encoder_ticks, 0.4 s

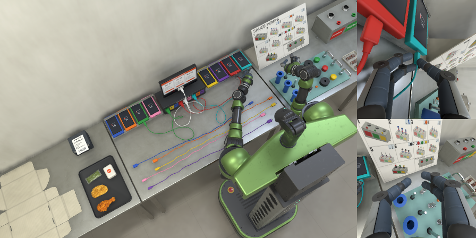R joints 37 20 138 41 -109 81, 524 -473 1000, 68 -51 -52, -43 -86 27, 20, tips 0 -19 145, 12 17 146, -12 18 146. L joints -38 30 63 114 -22 45, 680 -303 816, 68 -60 -42, 0 -57 82, 3, tips 0 9 145, 12 -16 146, -12 -7 142. Torso joints 434. Base. Camera -233 523 2608, 42 -13 -90, -47 -88 -10
2472,2270,3619,2511,806,2973,20,0,-19,145,12,17,146,-12,18,146,1618,2395,2762,3348,1802,2564,3,0,9,145,12,-16,146,-12,-7,142,434,0,0,2048

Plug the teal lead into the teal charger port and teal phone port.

2472,2270,3617,2510,807,2972,19,0,-20,146,12,17,146,-12,17,146,1623,2408,2742,3364,1798,2544,0,0,-2,140,12,-16,146,-12,19,124,434,0,0,2048
